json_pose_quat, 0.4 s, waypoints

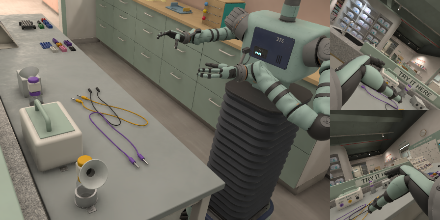R 249 -450 255, 87 40 -27, 48 -79 37, 81, tips 13 -10 103, 18 89 104, 3 90 105. L 444 -35 312, 45 -89 -8, -89 -44 -6, 81, tips 13 10 103, 18 -89 104, 3 -89 105. Base. Camera 1237 601 708, -60 -62 -51, -75 65 11
{"right": {"position": [0.249, -0.450, 0.255], "rotation": [0.011, -0.729, -0.321, -0.604], "gripper": 0.081, "thumb": [0.013, -0.010, 0.103], "index": [0.018, 0.089, 0.104], "middle": [0.003, 0.090, 0.105]}, "left": {"position": [0.444, -0.035, 0.312], "rotation": [0.337, 0.613, -0.406, 0.588], "gripper": 0.081, "thumb": [0.013, 0.010, 0.103], "index": [0.018, -0.089, 0.104], "middle": [0.003, -0.089, 0.105]}, "base": [0.000, 0.000, 0.000]}

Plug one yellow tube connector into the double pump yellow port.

{"right": {"position": [0.248, -0.448, 0.255], "rotation": [0.011, -0.730, -0.321, -0.603]}, "left": {"position": [0.444, -0.034, 0.312], "rotation": [0.337, 0.613, -0.405, 0.589]}, "base": [0.045, -0.027, 0.078]}
